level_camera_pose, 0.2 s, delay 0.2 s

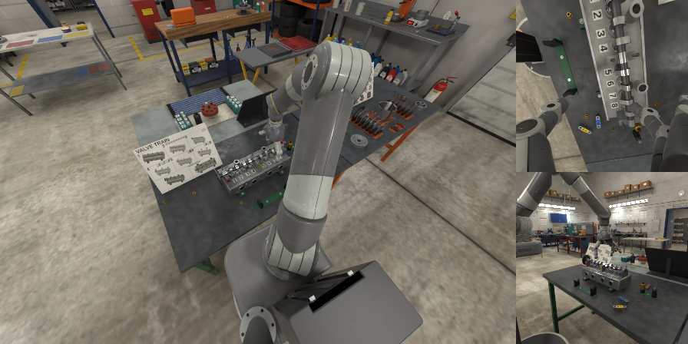R 80 694 641, 0 100 1, -30 -1 95, 108, tips 0 -71 176, 30 125 157, 0 60 178, -30 124 157. Base. Head -26 55. Camera 959, 0 82 58, 100 0 0
R520674410500600501470499595108t500500500i500500500m500500500r500500500 B500500500 E500500

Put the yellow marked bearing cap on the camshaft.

R547677412500600501487500599092t500508500m500494500 E501500
